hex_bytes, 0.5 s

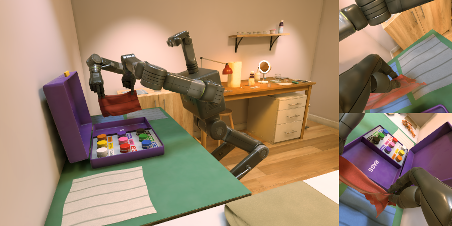R -413 253 1161, 0 100 0, 31 0 -95, 0, tips 17 39 125, 26 51 126, 4 49 125, -10 43 56, -22 42 51. L -239 252 1217, 0 100 0, 30 0 -95, 0, tips 11 -41 125, 16 -54 126, 7 -45 62, -10 -43 56, -22 -42 51. Base. Camera 440, -1 31 95, 100 4 0

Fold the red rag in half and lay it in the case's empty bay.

7F880E81C800800800FFF80080080080080080080080080080080080080080080080080C81B800800800FE8800800800800800800800800800800800800800800800800800800
